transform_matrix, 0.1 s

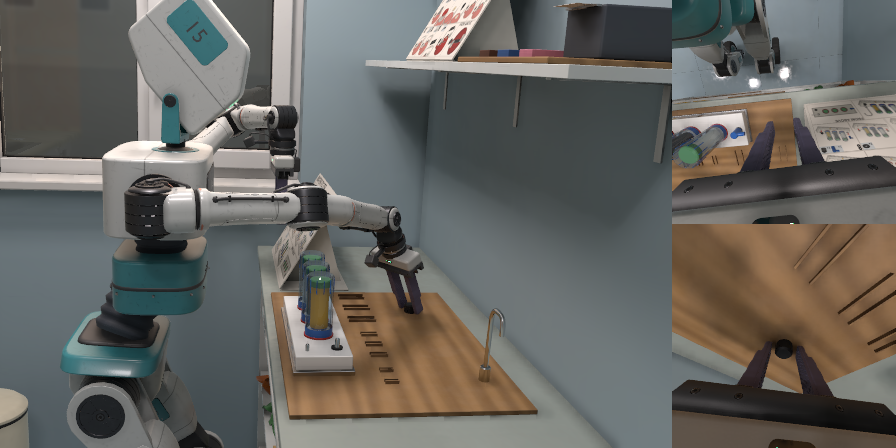R 639 117 29, 35 24 -91, -57 82 0, 44. L 309 241 219, 0 0 -100, -8 100 0, 35. Base. Camera 252 -1618 619, 11 97 -22, 99 -10 5
right matrix: -0.744 -0.571 0.347 0.639 -0.517 0.821 0.242 0.117 -0.423 0.001 -0.906 0.029; gripper: 0.044
left matrix: -0.997 -0.076 0.002 0.309 -0.076 0.997 -0.002 0.241 -0.002 -0.002 -1.000 0.219; gripper: 0.035
base: 0.000 0.000 0.000

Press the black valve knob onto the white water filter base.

right matrix: -0.744 -0.571 0.347 0.639 -0.517 0.821 0.243 0.117 -0.423 0.001 -0.906 0.028; gripper: 0.018
left matrix: -0.997 -0.076 0.002 0.310 -0.076 0.997 -0.002 0.241 -0.002 -0.002 -1.000 0.219
